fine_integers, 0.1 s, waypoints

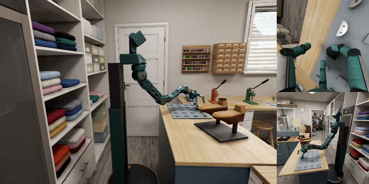R 677 231 992, 55 -7 -83, -82 15 -56, 64, tips 0 -47 153, 32 18 153, -32 19 153. Base. Camera 161 -1211 1433, -7 98 -21, 100 7 -2
67719,23094,99249,-17236,20499,-6054,6387,0,-4668,15289,3199,1847,15264,-3212,1855,15297,0,0,0

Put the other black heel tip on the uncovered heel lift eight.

67696,23073,99230,-17293,20507,-6157,6372,0,-4651,15288,3186,1801,15257,-3211,1877,15291,-2,0,-1
